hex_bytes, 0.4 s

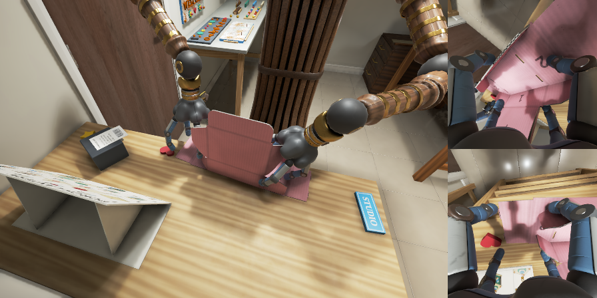R -114 558 562, -3 98 -21, 38 -18 -91, 142, tips 0 -80 179, 83 -1 179, -1 82 179, -80 0 179. L 157 536 442, -44 87 22, 81 49 -33, 138, tips 0 78 179, 84 -1 179, 0 -79 179, -79 0 179. Base. Camera 1396, 0 73 69, 100 0 0

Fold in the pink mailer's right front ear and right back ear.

8558647E97C483780956180083E8007B67FD7FF8037A67FF8408007FF800800800800800800453800800800800800800800800800800800800800800800
